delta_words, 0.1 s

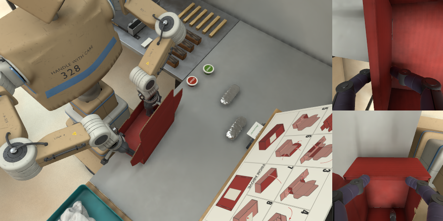R -169 974 356, 12 97 20, -83 -1 56, 60, tips 0 -38 146, 0 38 147. L -57 1042 574, 8 98 16, -50 18 -84, 10, tips 0 11 141, 0 -16 143. Base. Camera 1070, 0 88 48, 100 1 0

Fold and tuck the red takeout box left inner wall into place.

R left 2 down 12 tipnear 1 open 1t500501500i500501503 L down 1 tipaway 0 open 21t500514503i500490503
